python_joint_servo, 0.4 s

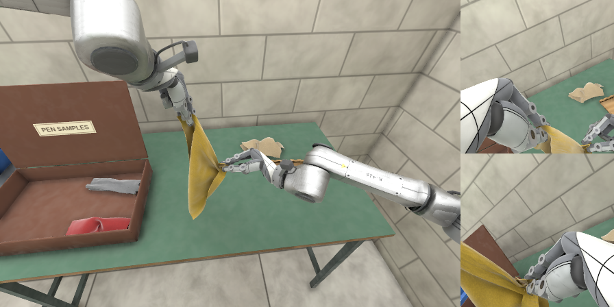R joints 32 58 -43 120 -145 22 -71, 542 -50 1064, 8 95 -31, 100 -9 0, 0, tips 18 46 135, 28 58 137, 9 55 137, -11 47 60. L joints 118 60 -93 115 -97 61 -89, 537 38 1247, 0 -23 -97, -100 0 0, 0, tips 18 -44 134, 28 -53 135, 3 -48 134, -11 -47 60. Torso joints 805. Base. Camera 135 -10 1509, 72 -9 -69, -12 -99 0
right.servo_j([0.554, 1.014, -0.755, 2.103, -2.538, 0.381, -1.236])
right.gripper.move(0.000)
right.move_thumb(0.018, 0.046, 0.135)
right.move_index(0.028, 0.058, 0.137)
right.move_middle(0.009, 0.055, 0.137)
right.move_ring(-0.011, 0.047, 0.060)
left.servo_j([2.052, 1.045, -1.615, 2.014, -1.689, 1.065, -1.554])
left.gripper.move(0.000)
left.move_thumb(0.018, -0.044, 0.134)
left.move_index(0.028, -0.053, 0.135)
left.move_middle(0.003, -0.048, 0.134)
left.move_ring(-0.011, -0.047, 0.060)
torso.move(0.805)
base.move(0.000, 0.000, 0.000)

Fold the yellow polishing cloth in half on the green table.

right.servo_j([0.555, 1.015, -0.756, 2.103, -2.538, 0.381, -1.236])
right.move_thumb(0.020, 0.071, 0.124)
right.move_index(0.022, 0.043, 0.130)
right.move_middle(0.005, 0.041, 0.129)
left.servo_j([2.052, 1.046, -1.614, 2.013, -1.687, 1.065, -1.556])
left.move_thumb(0.020, -0.064, 0.126)
left.move_index(0.023, -0.042, 0.131)
left.move_middle(0.005, -0.042, 0.130)
